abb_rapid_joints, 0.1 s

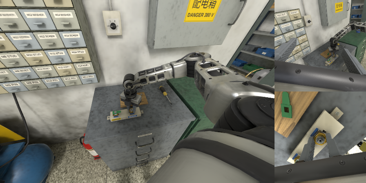R joints 84 53 -105 104 -99 72 116, 423 -244 48, 0 0 -100, -89 -45 0, 29. L joints 38 54 27 118 -55 81 -32, 331 255 512, 38 -92 -7, -87 -33 -37, 110. Torso joints 470. Base. Head -37 40. Camera 108 -51 502, 61 -46 -64, -60 -80 0
T_ROB_R: MoveAbsJ [84.0,53.2,-104.7,104.1,-98.8,72.2,116.2], vmax, fine, tool0;
T_ROB_R: g_MoveTo 28.5;
T_ROB_L: MoveAbsJ [37.6,54.0,27.4,117.6,-55.0,81.1,-32.4], vmax, fine, tool0;
T_ROB_L: g_MoveTo 110.0;
Set_torso [469.7];
Set_base [0.0,0.0,0.0];
Set_head [-37.0,40.0];

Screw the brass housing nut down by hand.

T_ROB_R: MoveAbsJ [83.9,53.3,-104.7,104.1,-98.6,71.9,137.0], vmax, fine, tool0;
T_ROB_R: g_MoveTo 40.6;
T_ROB_L: MoveAbsJ [37.8,54.0,27.4,117.5,-55.0,81.1,-32.3], vmax, fine, tool0;
Set_base [-0.2,0.1,0.0];
